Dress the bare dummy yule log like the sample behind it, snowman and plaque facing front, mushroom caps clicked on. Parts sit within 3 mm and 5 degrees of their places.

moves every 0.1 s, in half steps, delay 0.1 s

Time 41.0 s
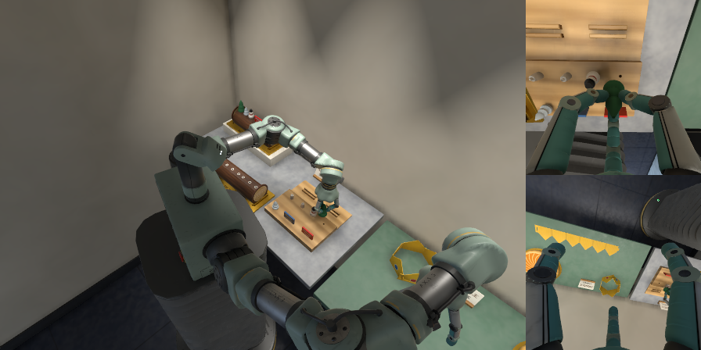C547 R590680317500600500455500589142t500418647i571541647m429541647e528634284 L560762450500600500596500471018t500517646i514492646m486492646e504689492

L358444601499464502500
L355456602499460502500e365486610
L353466603499458502500e356496600
L351472602500458500500e345498589
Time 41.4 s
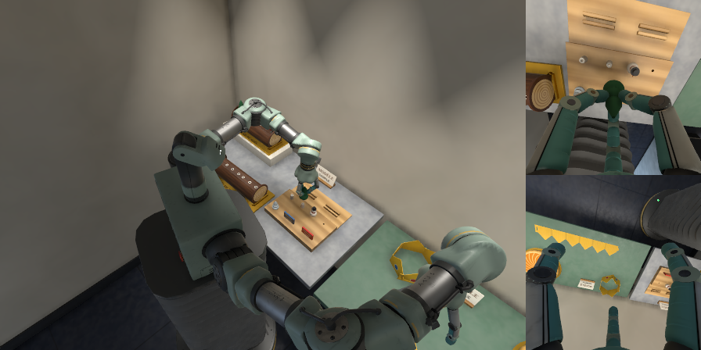C547 R589680317500600500455500589142t500418647i571541647m429541647e528634284 L539751466500600500599500488018t500517646i514492646m486492646e486682511

L350476604500458500500e334494579
L350480604499456502500
L348484603499456502500
L350488604499456502500
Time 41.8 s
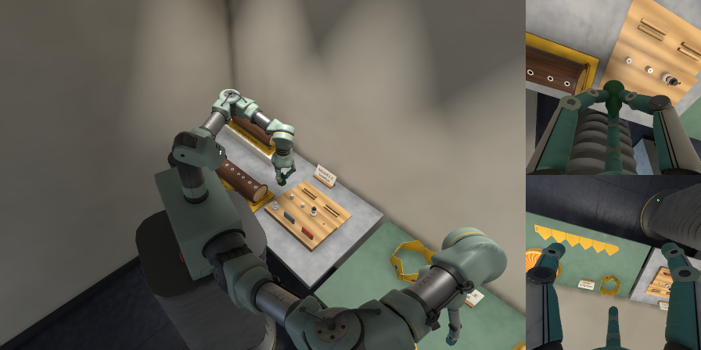C547 R590680317500600500455500589142t500418647i571541647m429541647e528634284 L516748483501600500599499512018t500517646i514492646m486492646e459682525

L350492604500458500500
L350494604499458502500
L351498602499458502500
L351500602501458503500
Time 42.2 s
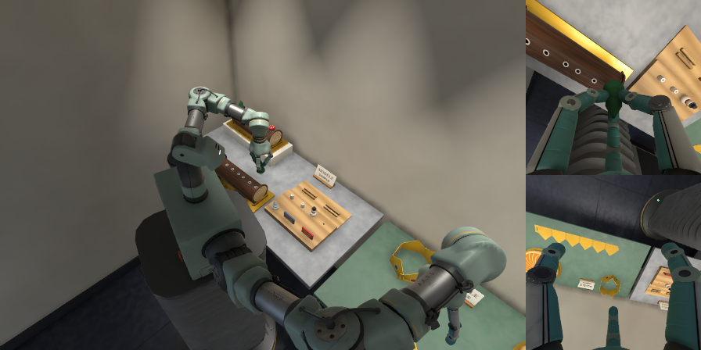C547 R589680317500600500455500589142t500418647i571541647m429541647e528634284 L492746500501600500593499536018t500517646i514492646m486492646e428682530

L351502602502458501500
L351506602502458501500
L351510600502462501500
L357516598502468501500
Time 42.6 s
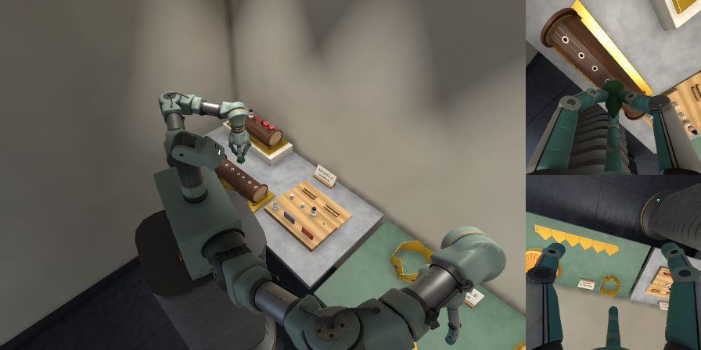C547 R589680317500600500455500589142t500418647i571541647m429541647e528634284 L468747517501600500583500556018t500517646i514492646m486492646e398686524

L379522583502476501500e404516443
L405528565500482500500e433514458
L442528540e465514474
L470526519
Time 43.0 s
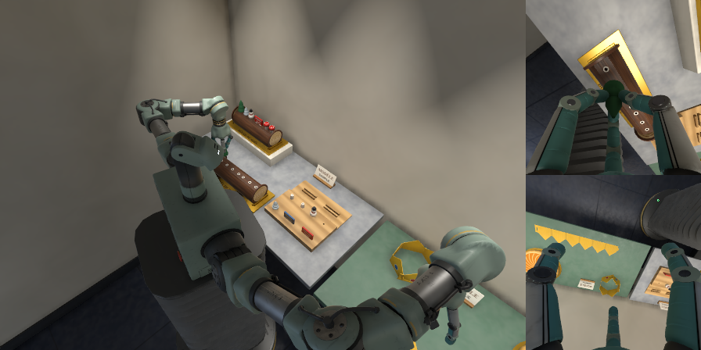C547 R589680317500600500455500589142t500418647i571541647m429541647e528634284 L448750531501600500573499569018t500517646i514492646m486492646e379688515

L489518507
hold
hold
L499500497
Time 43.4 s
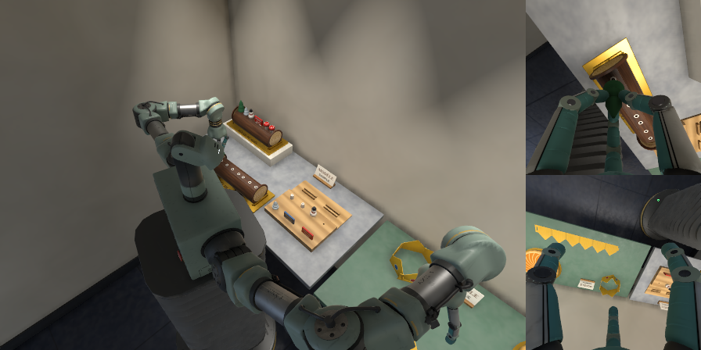C547 R589680317500600500455500589142t500418647i571541647m429541647e528634284 L444754534501600500571500570018t500517646i514492646m486492646e377689513

hold
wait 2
L498498499
hold
hold
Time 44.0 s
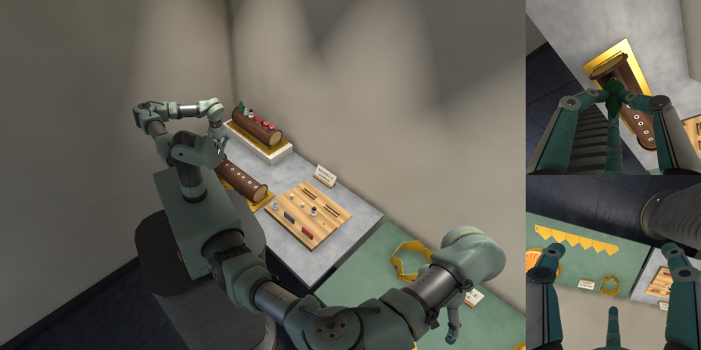C547 R589680317500600500455500589142t500418647i571541647m429541647e528634284 L444754534501600500571500570018t500517646i514492646m486492646e377689513

hold
hold
L500498496
hold
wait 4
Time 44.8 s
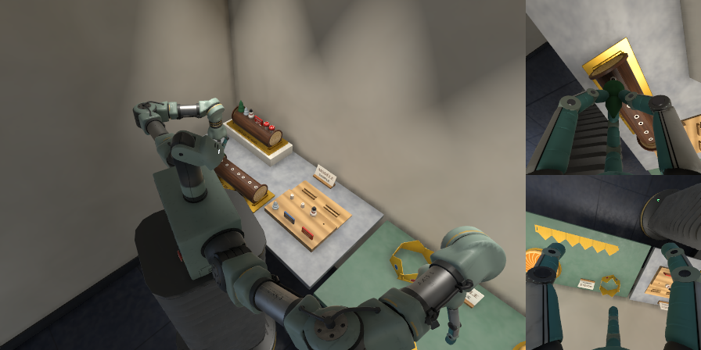C547 R589680317500600500455500589142t500418647i571541647m429541647e528634284 L445755533501600500571500570018t500517646i514492646m486492646e377689513

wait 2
L498500499
L497504501
L495508502501500503500
L495510502
L497512503
L497512501
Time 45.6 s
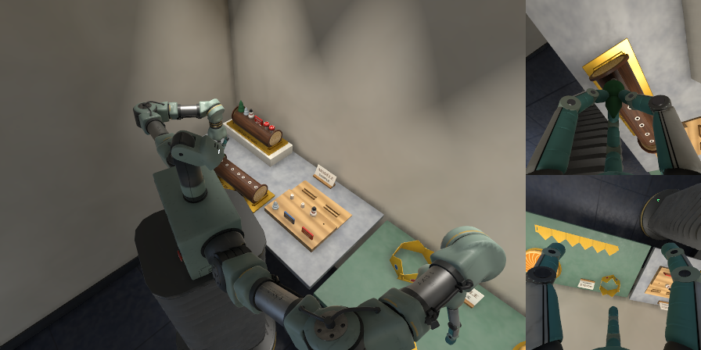C547 R589680317500600500455500589142t500418647i571541647m429541647e528634284 L444756534500600500571500570018t500517646i514492646m486492646e377689513

L498512499
L499510497
L499508497
L498506499
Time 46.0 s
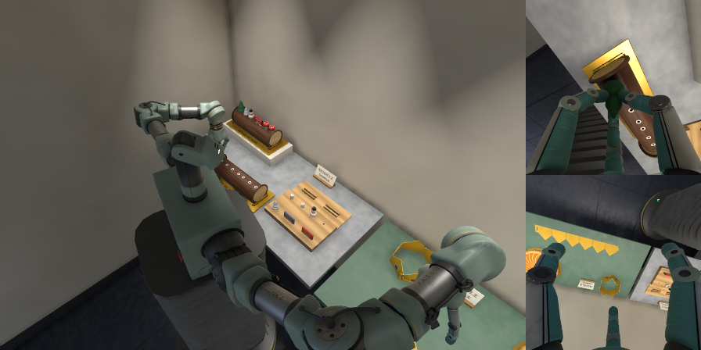C547 R589680317500600500455500589142t500418647i571541647m429541647e528634284 L444758534499600500571500570018t500517646i514492646m486492646e378689513

L498506499
L498508499
L499510497
L499512497
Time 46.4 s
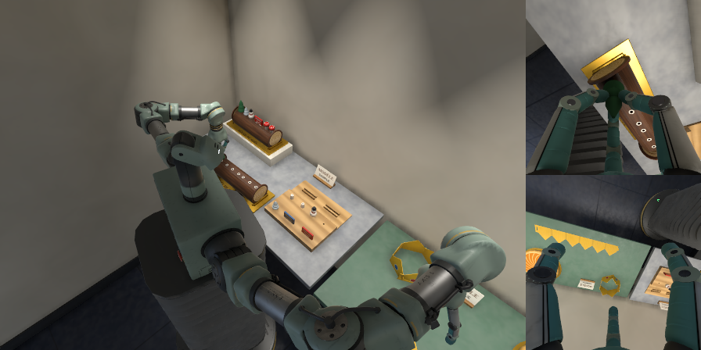C547 R589680317500600500455500589142t500418647i571541647m429541647e528634284 L444760534499600500571500570018t500517646i514492646m486492646e378689514

L499514497
L498514499
L498510499
hold
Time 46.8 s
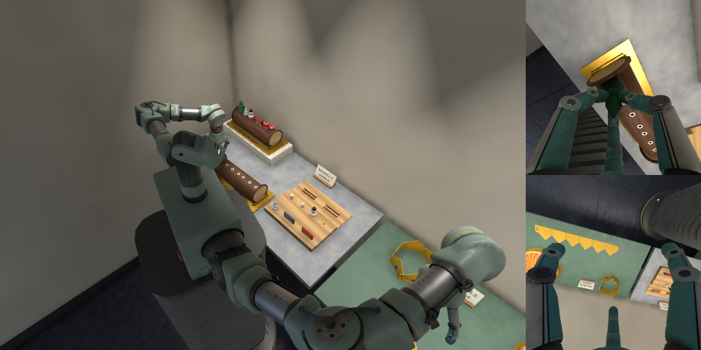C547 R589680317500600500455500589142t500418647i571541647m429541647e528634284 L444762534499600500571500570018t500517646i514492646m486492646e378689514

hold
hold
hold
Lt500496498i495503498m504503498
Lt500501500i499500500m501500500
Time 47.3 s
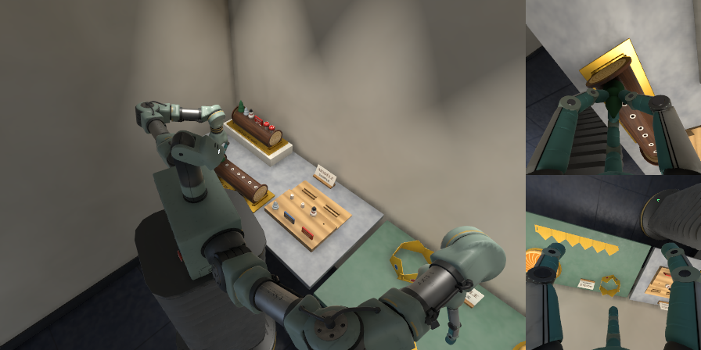C547 R589680317500600500455500589142t500418647i571541647m429541647e528634284 L444763534499600500571500570018t500517646i514492646m486492646e378689514

L498496499t500502500i501499500m499499500
L498492499t500503500i502499500m498499500
L498474499t500503500i503498500m497498500
L499454497t500503500i504498500m496498500
